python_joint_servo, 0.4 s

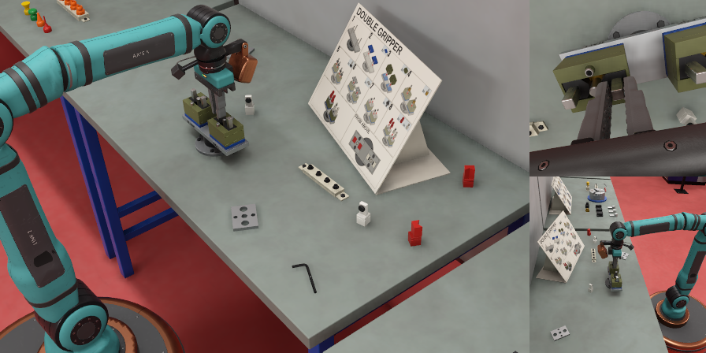R joints -5 -9 107 0 82 6, 557 47 122, 0 0 -100, 1 100 0, 14. Base. Camera -164 -1333 1119, 41 67 -62, 82 -57 -8
arm.servo_j([-0.093, -0.165, 1.866, 0.002, 1.438, 0.099])
arm.gripper.move(0.014)
base.move(0.000, 0.000, 0.000)

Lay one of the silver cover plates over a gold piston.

arm.servo_j([-0.079, -0.172, 1.830, 0.002, 1.482, 0.068])
